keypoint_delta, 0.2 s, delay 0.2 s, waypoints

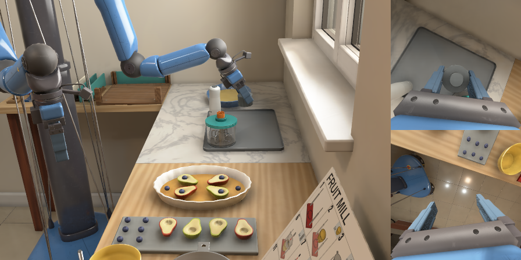R -360 438 939, 2 100 -1, 38 -2 -92, 94. L 166 523 1500, 49 87 10, 20 0 -98, 54. Base. Camera 671, -2 40 92, 100 5 0

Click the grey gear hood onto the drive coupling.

R499500500501500500501500500 L465484469495501513497501493 B500500500
